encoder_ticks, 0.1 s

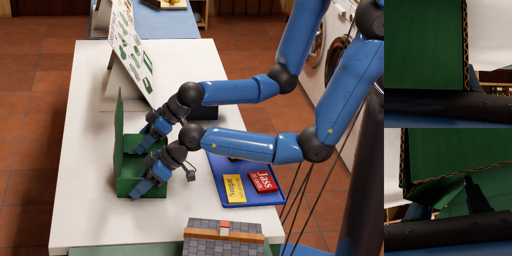R joints -20 8 90 -16 -59 28, 611 -77 50, 67 -1 -74, 6 100 5, 52. L joints -14 9 85 -13 -53 11, 629 121 28, 68 1 -73, 8 99 10, 30. Torso joints 714. Base. Camera 663 1435 1017, -12 -85 -51, -99 12 3
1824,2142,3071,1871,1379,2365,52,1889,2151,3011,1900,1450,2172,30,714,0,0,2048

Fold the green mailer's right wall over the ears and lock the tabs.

1827,2148,3043,1845,1374,2369,42,1891,2147,2990,1893,1486,2179,30,713,0,0,2047
